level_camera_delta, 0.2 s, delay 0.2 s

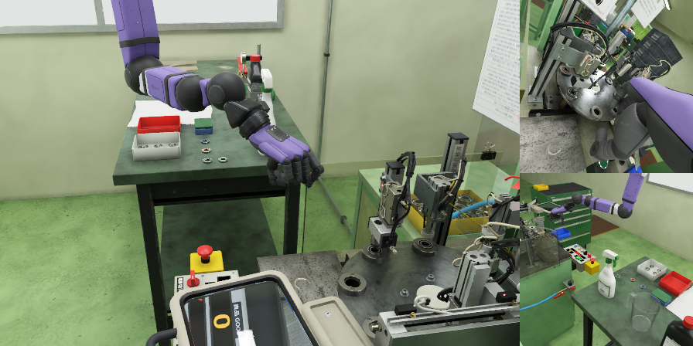R 75 420 752, 18 98 -12, 82 -21 -53, 20, tips 16 21 105, 17 75 105, 7 37 86, -9 31 78, -19 33 70. Base. Camera 668, 0 46 89, 100 -1 0

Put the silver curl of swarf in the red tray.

R500538500t500500500i499500500m500500500r500500500l501499501
